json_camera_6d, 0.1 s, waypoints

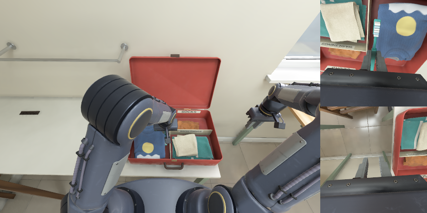R 452 97 659, 0 64 77, -100 0 1, 26. L 30 134 721, 4 48 88, -100 3 4, 11. Base. Head 0 50. Camera 821, 0 -64 -77
{"right": {"position": [0.452, 0.097, 0.659], "rotation": [-0.005, 0.768, -0.641, -1.000, -0.001, 0.006], "gripper": 0.026}, "left": {"position": [0.030, 0.134, 0.721], "rotation": [0.006, 0.879, -0.477, -0.999, 0.026, 0.035], "gripper": 0.011}, "base": [0.000, 0.000, 0.000], "head": [0.000, 0.874]}

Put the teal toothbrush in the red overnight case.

{"right": {"position": [0.451, 0.097, 0.660], "rotation": [-0.005, 0.768, -0.641, -1.000, -0.001, 0.006], "gripper": 0.027}, "left": {"position": [0.101, 0.146, 0.723], "rotation": [-0.008, 0.867, -0.499, -1.000, -0.006, 0.005], "gripper": 0.000}, "base": [0.000, -0.001, 0.000], "head": [-0.003, 0.872]}
